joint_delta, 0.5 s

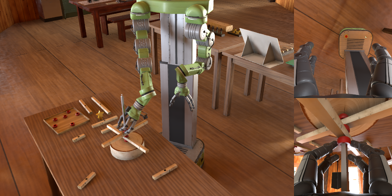R joints -31 52 1 37 112 96 139, 707 -7 151, 46 -45 -77, 70 72 0, 26, tips 18 -18 147, 18 23 147, -18 18 146, -18 -18 146. L joints -8 -56 47 115 130 135 -132, 252 173 90, 0 0 -100, 0 -100 0, 126, tips 18 74 147, 18 -74 147, -18 -74 147, -18 74 147. Torso joints 731. Base. Camera 1889 825 1131, -76 -43 -48, -46 89 -6

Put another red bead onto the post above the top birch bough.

R500503498497501498501513t500491500i500504500m500510500r500491501 B500500500
